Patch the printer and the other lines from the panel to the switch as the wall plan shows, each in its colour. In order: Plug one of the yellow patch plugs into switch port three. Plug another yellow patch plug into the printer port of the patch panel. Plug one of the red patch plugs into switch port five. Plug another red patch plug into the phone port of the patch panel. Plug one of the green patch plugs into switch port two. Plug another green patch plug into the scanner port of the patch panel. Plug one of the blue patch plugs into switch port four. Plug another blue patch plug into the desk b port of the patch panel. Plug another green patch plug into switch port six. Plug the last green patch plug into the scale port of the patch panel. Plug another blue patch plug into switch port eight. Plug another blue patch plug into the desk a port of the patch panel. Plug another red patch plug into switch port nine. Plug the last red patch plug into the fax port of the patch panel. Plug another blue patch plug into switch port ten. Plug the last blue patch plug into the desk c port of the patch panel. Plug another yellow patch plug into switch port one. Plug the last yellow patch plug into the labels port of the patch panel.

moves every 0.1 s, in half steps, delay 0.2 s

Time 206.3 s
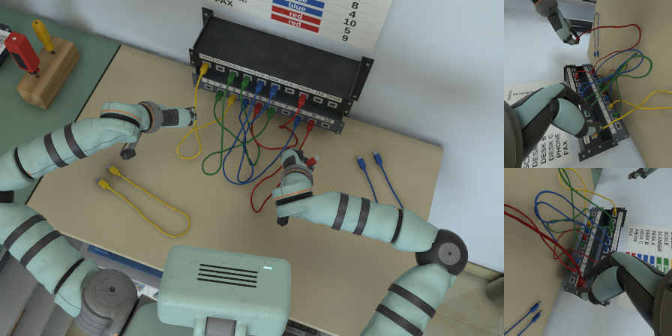C565 R539754374558571540442502582004t513526604i513549605m506537553e596724310 L468744396500574567400500499014t513479605i513442606m506464562e382725335

R518494575500444503500
R518504572500452503500
R514510558503466503500
R512512541503480503500
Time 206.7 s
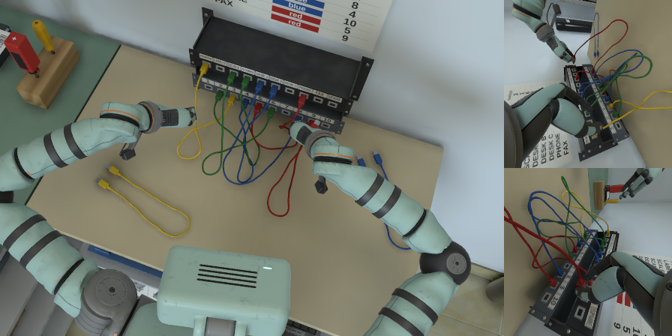C565 R542751393535572559413502549005t513526604i513549605m506538553e600732308 L468743395500574567400500499014t513479605i513442606m506464562e381725335

R506508521
R502502504502498501500
R501498496
hold
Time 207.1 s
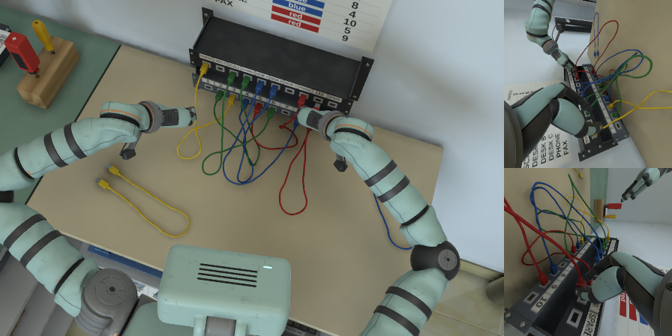C565 R544753403524572565406500534005t513526604i513549605m506538553e597737311 L468744396500574567400500499014t513479605i513442606m506464562e381725335

hold
hold
hold
hold
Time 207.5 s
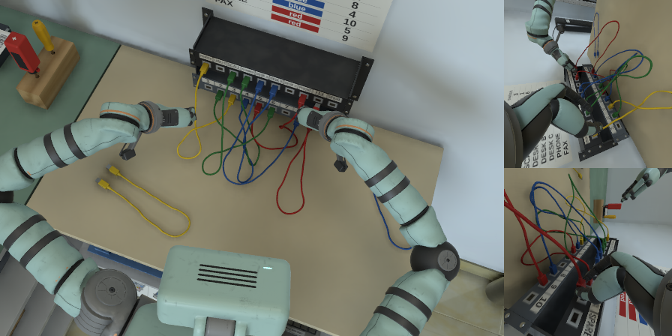C565 R544753403523572566406500533005t513526604i513549605m506538553e597737311 L468743395500574567400500499014t513479605i513442606m506464562e381725335

hold
hold
hold
hold
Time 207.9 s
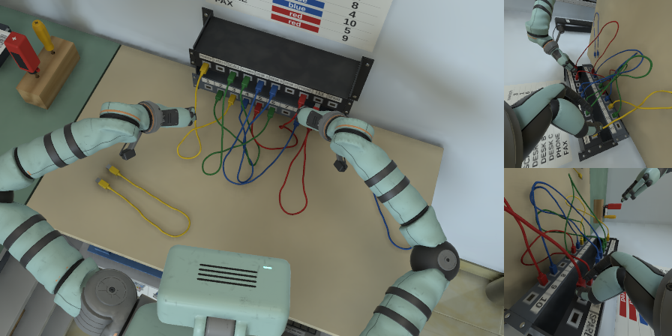C565 R544753403523572566406500533005t513526604i513549605m506538553e597737311 L468743396500574567400500499014t513479605i513442606m506464562e381725335

hold
hold
hold
hold
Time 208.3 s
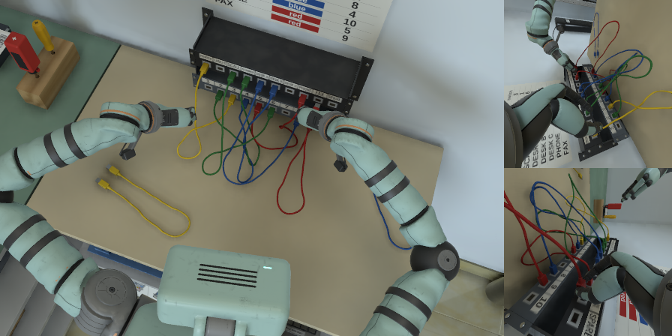C565 R544753403523572566406500533005t513526604i513549605m506538553e597737311 L468743396500574567400500499014t513479605i513442606m506464562e381725335

hold
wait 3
R500496503499498502500
R499496507497496503500
R501496506
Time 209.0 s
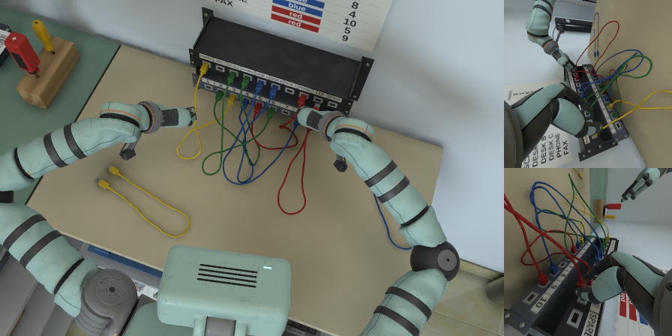C565 R544753403523572566406500533005t513526604i513549605m506538553e597737311 L468743396500574567400500499014t513479605i513442606m506464562e381725335

R505496504
R505496504
R505496504
R503496505
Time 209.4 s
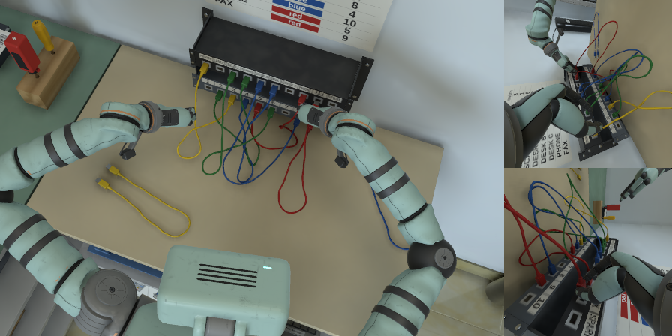C565 R544753405521573565405499532005t513526604i513549605m506538553e596738312 L468744396500574567400500499014t513479605i513442606m506464562e381725335

R503496505
hold
Rt500512496
hold
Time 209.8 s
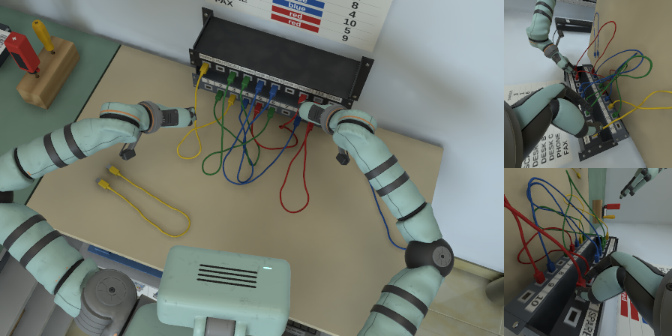C565 R544753407521573565405499532005t514526604i513548605m506538553e595738313 L468743395500574567400500499014t513479605i513442606m506464562e381725335

hold
R503498500
Rt499511497
Rt499513496i502488495
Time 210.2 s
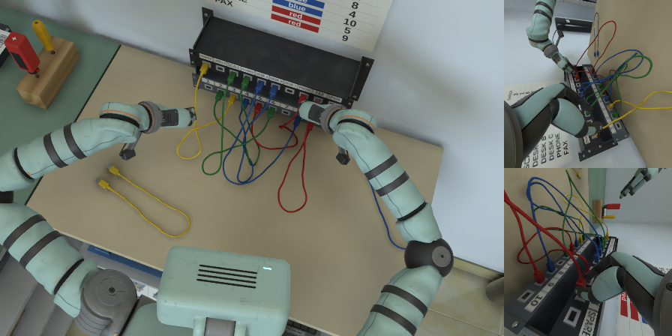C565 R544753407521573565405499532004t514526604i513549605m506538553e595738313 L468743395500574567400500499014t513479605i513442606m506464562e382725335

R504498501t500522491i504479490m500500501
Rt502529486i506472484
R507498501t502530486
R506498502i506472484m500500499
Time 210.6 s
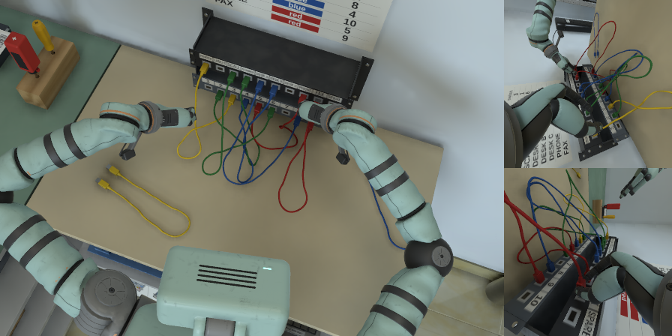C565 R544753407521573565405499532004t514526604i513548605m506538553e595738313 L468743395500574567400500499014t513479605i513442606m506464562e382725335

R507498504
R509498505t502528487i506472485
R509498508
R511498509t501527488i505474486
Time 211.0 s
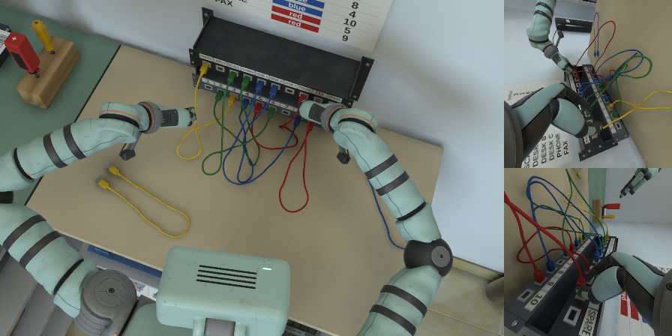C565 R545753407521573565405499532003t514527604i513548605m506538553e594738313 L468743395500574567400500499014t513479605i513442606m506464562e382725335

R513500513500502500500t501526488
R513500516t501525489i505475487
R514502517t500524489
R515502520t501524490
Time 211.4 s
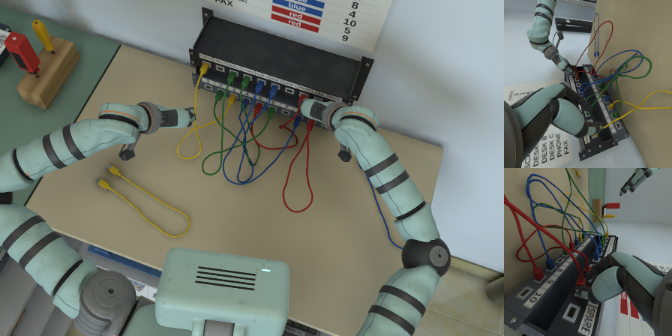C565 R545752408521573565405499532003t514528604i514548605m506538553e593738314 L467743395500574567400501499014t513479605i513442606m506464562e382725335

hold
hold
hold
hold
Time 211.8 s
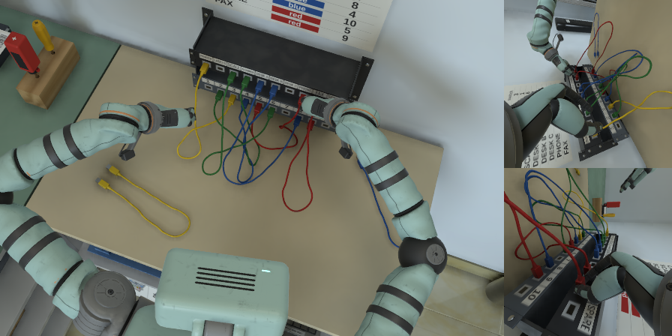C565 R546752410521573565405499532003t517528604i514549605m506538553e592738314 L468743395500574567400500499014t513479605i513442606m506464562e382725336

hold
R505502507t499516495i503483493
R502502504t500504499i501496499
R500502500t500499500i499501500
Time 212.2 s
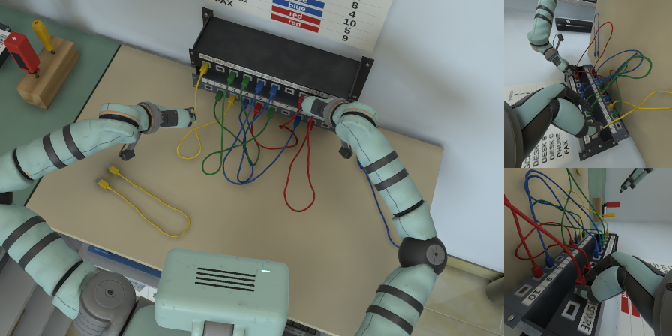C565 R546752410521573565405499532003t517528604i514549605m506538553e592738314 L467743395500574567400500499014t513479605i513442606m506464562e382725336

R498502493500500500500i496502500
R497500487t500499500i499502500
R496494483t500499500i499502500
R492482475t499495500i499506500m500499502
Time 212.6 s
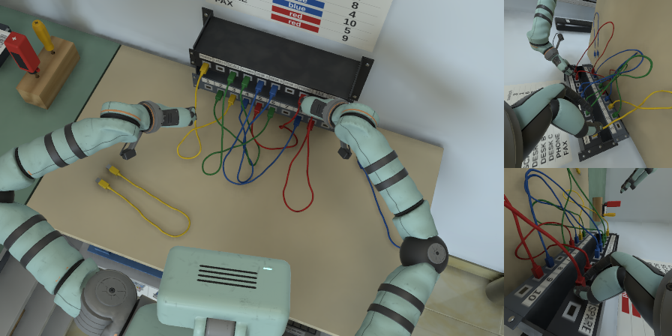C565 R546753410521573565405499532007t517525604i515550606m506538553e593738314 L468744396500575567400500499014t513479605i513442606m506464562e382725335

R491472470t497495500m500499506
R493468468t497496500i499505500m500499507
R493472468t497500500m500499506
R488482459m500500502
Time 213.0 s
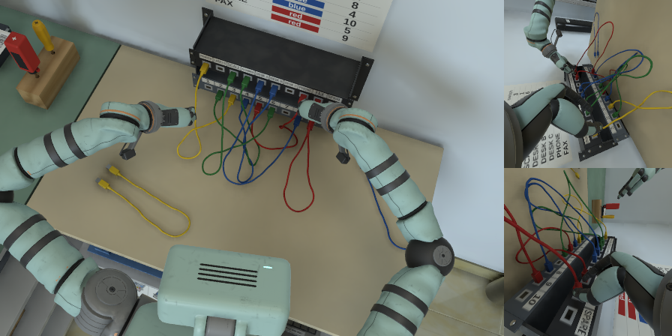C565 R544751406521573565405499532011t516522604i514554606m506537554e595736312 L468743396500574567400500499014t513479605i513442606m506464562e381725335

R481494445501502498500m500500502
R474498419
R466498394
R462498386497500500500m499500502
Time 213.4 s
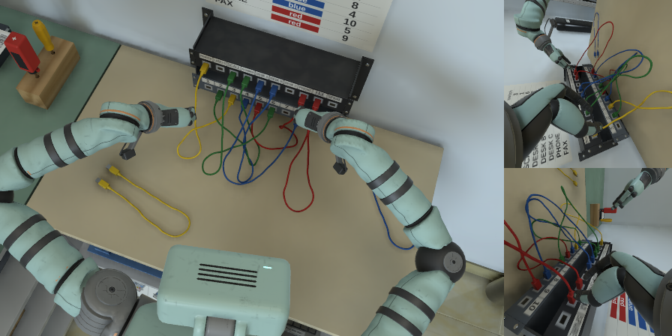C565 R541747397522572565406500533014t513521604i513558606m506536560e599734309 L468744396500574567400500499014t513479605i513442606m506464562e381725335

R463498391494500501500
R471498416494500501500
R482498443494500501500m500501500
R491498470
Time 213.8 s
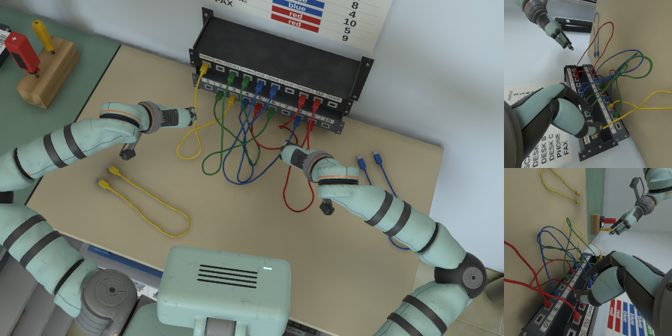C565 R533747373523573565406500533013t513521604i513558606m505536562e606729302 L468743395500574567400500499014t513479605i513442606m506464562e381725335

hold
hold
hold
B500499500
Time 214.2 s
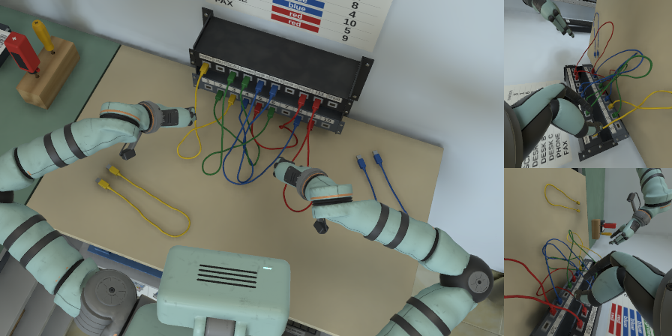C565 R530747366523574563406501534014t513521604i513558606m505537562e607727300 L468744396500574567400500499014t513479605i513442606m506464562e382725335

B500490500
B500476500
R511498493500500503500 B499466499
B499465499
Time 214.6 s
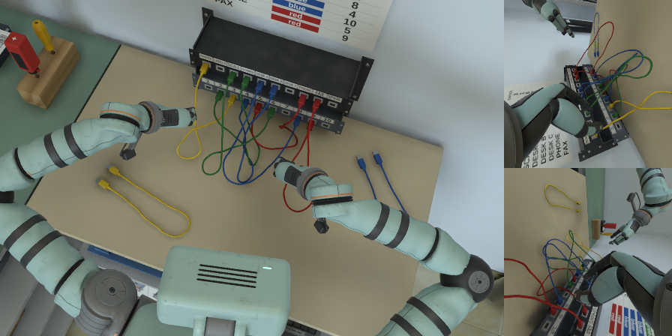C565 R530747366523574563406501533014t513521604i513558606m505537562e608727299 L468744395500574567400501499014t513479605i513442606m506464562e383725335

B500474500
hold
hold
R476496507
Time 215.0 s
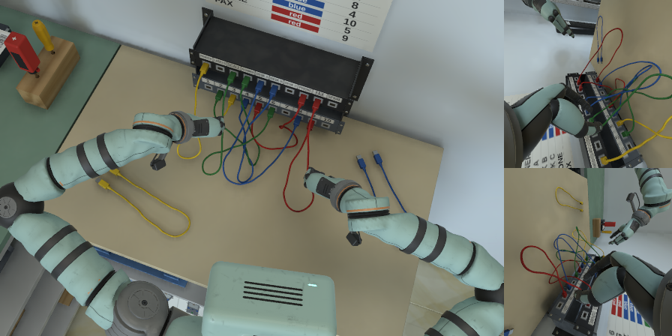C565 R547747359522574563406499534014t513521604i513558606m505537562e621727295 L485743389499574567400499499014t513479605i513442606m506464562e396725330

hold
hold
hold
hold
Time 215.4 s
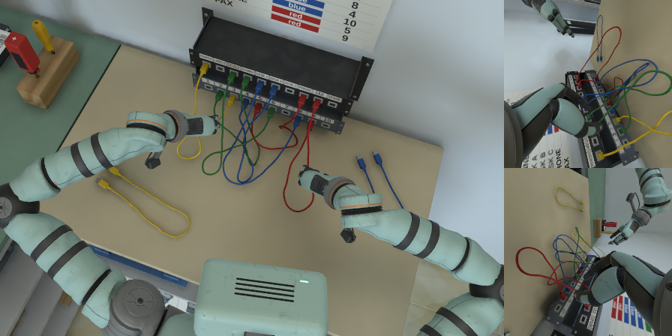C565 R543747361523575563406501533014t513521604i513558606m505537562e621727295 L481744391500575567400501499014t513479605i513442606m506464562e396725330

hold
hold
hold
R511504493503492500500
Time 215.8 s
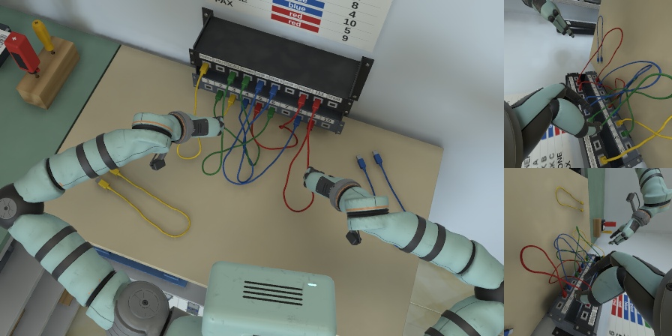C565 R545747360522575563406500534014t513521604i513558606m505537562e621727295 L483743390500574567400500499014t513479605i513442606m506464562e396725330

R524512493503482500500
R544528510504472498500
R563540531506466499500
R577550548506466499500
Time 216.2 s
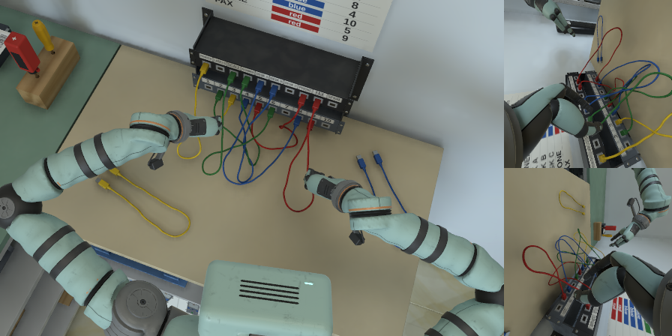C565 R547748360518574565404500527014t513521604i513558606m505537562e624730292 L483743390500574567400500499014t513479605i513442606m506464562e396725330

R584558559506468499500
R581562562506470499500
R577566561506472499500
R572572557506472499500
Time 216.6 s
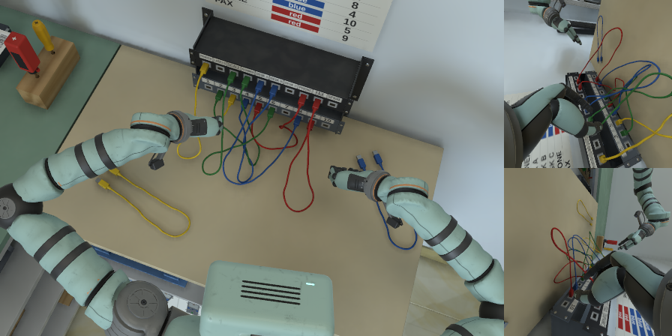C565 R562760370501571570400500502014t513521604i513558606m505537562e629744286 L483743390500574567400500499014t513479605i513442606m506464562e396725330

R568578553507472498500
R556584546507476498500
R543586536504480498500
R526570522503486497500
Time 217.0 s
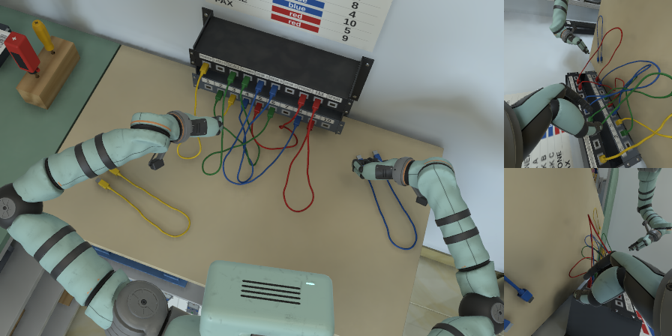C565 R578776384484569571402499479014t513521604i513558606m505537562e624758290 L483743390500574567400500499014t513479605i513442606m506464562e396725330

R511546509503492497500
R504522501
R500504497
R500498497500500500500
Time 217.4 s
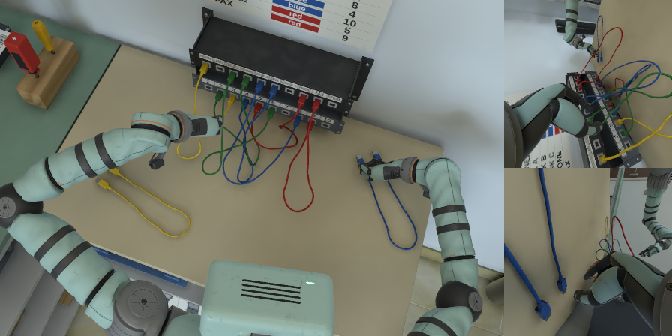C565 R585792390476567570405500468014t513521604i513558606m505537562e617765296 L483743390500574567400500499014t513479605i513442606m506464562e396725330

hold
hold
hold
hold
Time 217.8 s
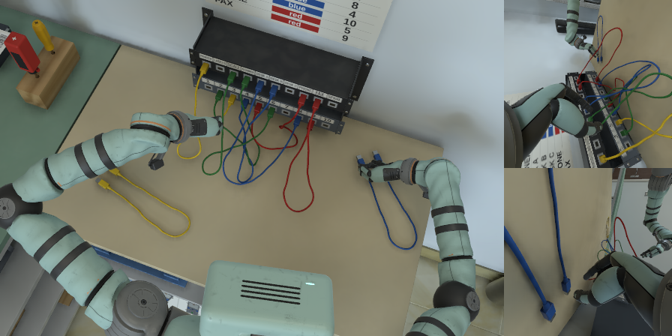C565 R585793390476567570405500468014t513521604i513558606m505537562e617766296 L483743390500574567400500499014t513479605i513442606m506464562e396725330

R500494497
hold
hold
hold
R497510503
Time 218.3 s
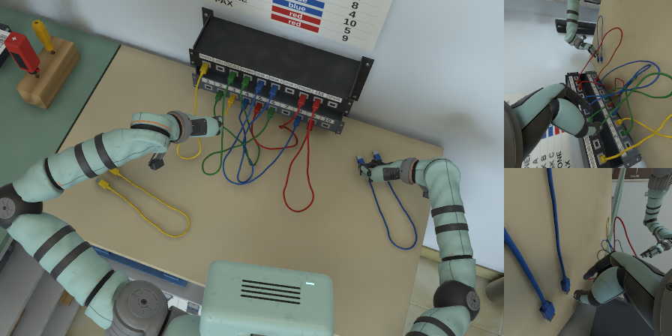C565 R585793390476567570405500468014t513521604i513558606m505537562e617766296 L483743390500574567400500499014t513479605i513442606m506464562e396725330

R495522509
R494526511
R495526509500502500500t500502500i500496499
R497520503t500504500i500494500
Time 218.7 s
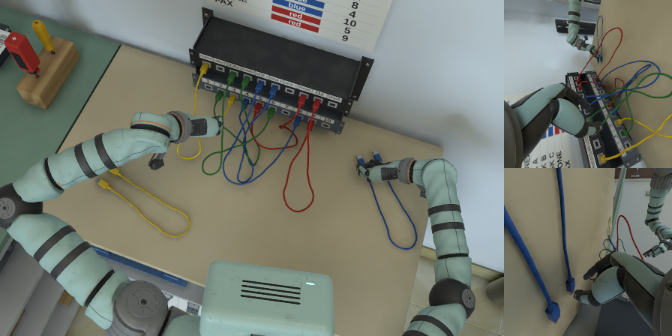C565 R584797392476567570405500468014t513521604i513558606m505537562e615767298 L483743390500574567400500499014t513479605i513442606m506464562e396725330

R500514497t500504500
Rt500504500i500496500
R500500497t500504500i501494500
hold
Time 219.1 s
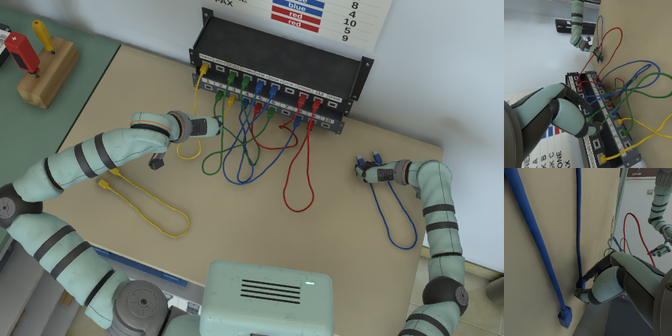C565 R584801393476567570405500468008t513524604i513553606m505537562e612769299 L483743390500574567400500499014t513479605i513442606m506464562e396725330

R500494497t499500500i500498499
R497476497t500505499i500495498
R490456497501502498500t501510497i501491496m500500497
R475436495500512500500t502513496i502489496
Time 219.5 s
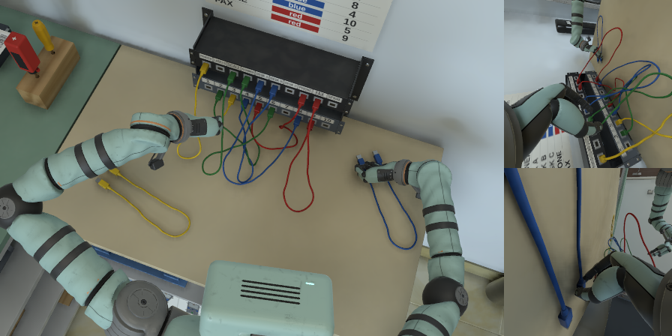C565 R584801393476567570405500469006t513525605i513550606m505537562e612769299 L483743390500574567400500499014t513479605i513442606m506464562e396725330

R459420497497522500500e525466492
R437420497496532499500t501512496i502488496m500500497e521456497
R418430499496542499500
R407442503496546499500m500500497
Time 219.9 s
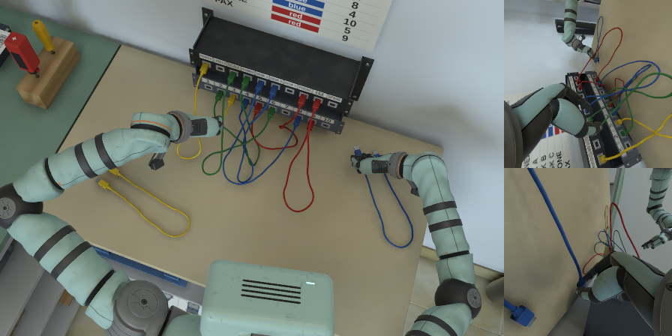C565 R577786393486568572402500481004t513527604i514549605m505537559e617764297 L483743390500574567400500499014t513479605i513442606m506464562e396725330

R406458510496548502500
R422478516497544503500
R444494521497538503500m500500498
R468504523499526502500
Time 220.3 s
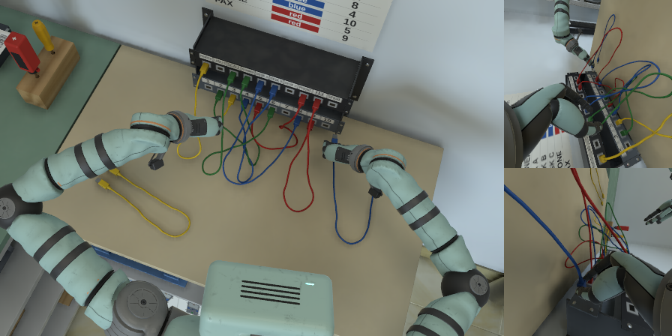C565 R558776395512571570401501516004t513527604i513549605m505537556e616752301 L483743390500574567400500499014t513479605i513442606m506464562e396725330

R486510520500516500500
R497506510t502512497m500500498
R502500501
hold
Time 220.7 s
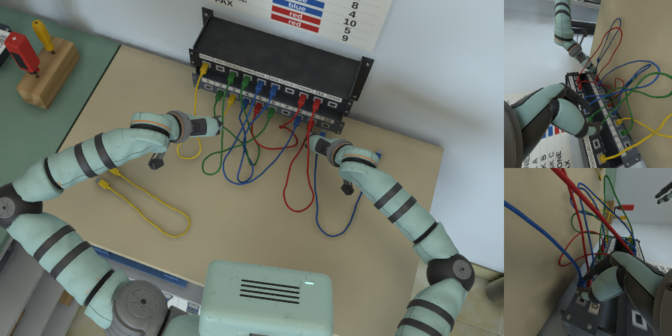C565 R552778400523572566406500533004t513527604i513549605m505537555e609749307 L483744390500574567400500499014t513479605i513442606m506464562e396725330

hold
hold
hold
hold
R502496501500502503500
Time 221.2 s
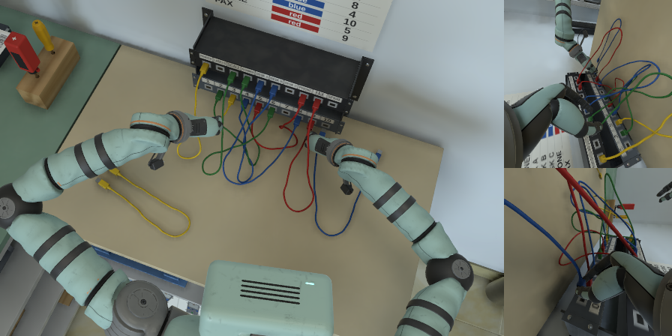C565 R552778400523572566406500533004t513527604i513549605m505537553e609750307 L483743390500574567400500499014t513479605i513442606m506464562e396725330

R503496505499504504500
R505498507
R505496504
R505496504
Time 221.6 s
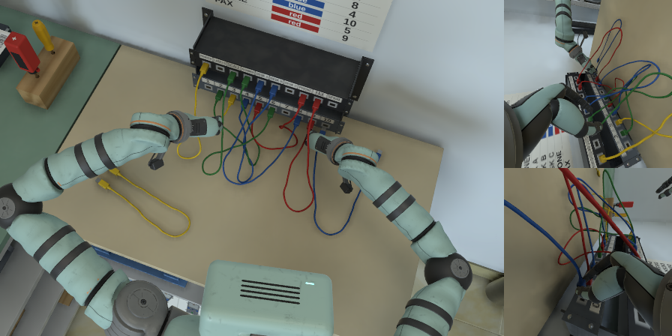C565 R552778401523572565406499534004t513527604i513549605m505537553e608750308 L483743390500574567400500499014t513479605i513442606m506464562e396725330

R503496505
R503496505
R503496505
hold
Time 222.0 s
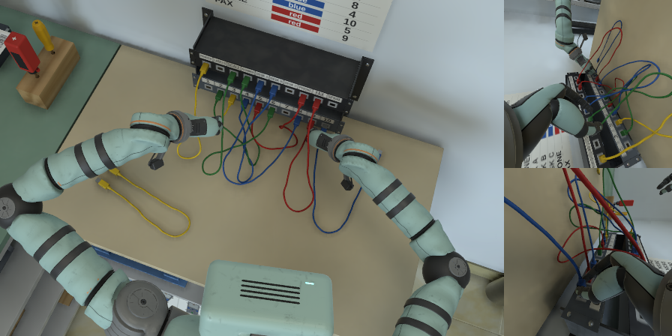C565 R553778403523573565406498535004t513527604i513549605m505537553e607750308 L483743390500574567400500499014t513479605i513442606m506464562e396725330

R504498501
hold
hold
Rt500515495i502486495m500501500
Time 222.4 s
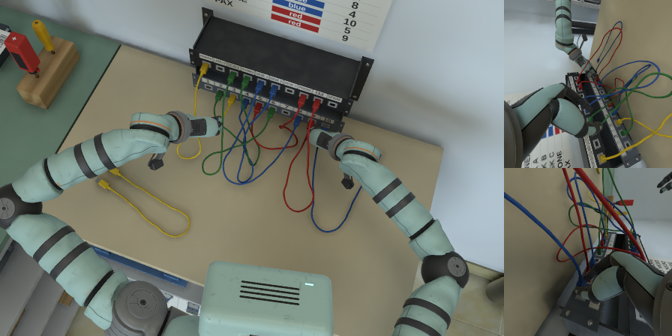C565 R553778404523573565406498535004t514527605i513549605m505537553e607750309 L483743390500574567400500499014t513479605i513442606m506464562e396725330

R504498501t501523490i504478490
R506498502t502526489i505476488
R506498502i505475488
R507500504t501525489i505474487
R508500506
R509498508t502524489i505475488
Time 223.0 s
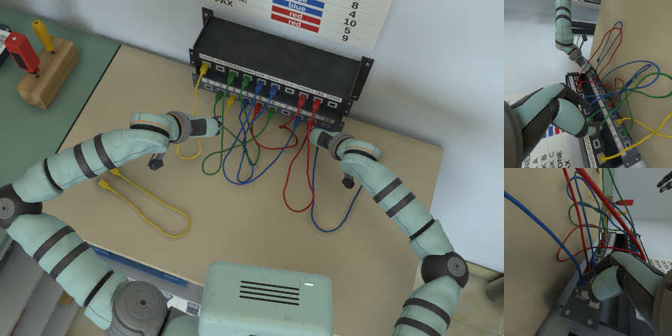C565 R553778404523573565406498535003t514528604i513549605m505538553e607750309 L482743390500574567400500499014t513479605i513442606m506464562e396725330

R511498509
R513500513t501522491i504476489
R513500516
R514500517
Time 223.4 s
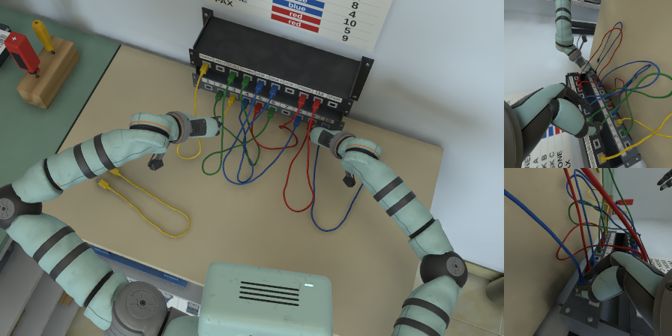C565 R554778405522573565406498534003t515529604i513550605m505538553e606750309 L482743390500574567400500499014t513479605i513442606m506464562e396725330

R513502516
R511500512
Rt499521492i504477490
R510502510
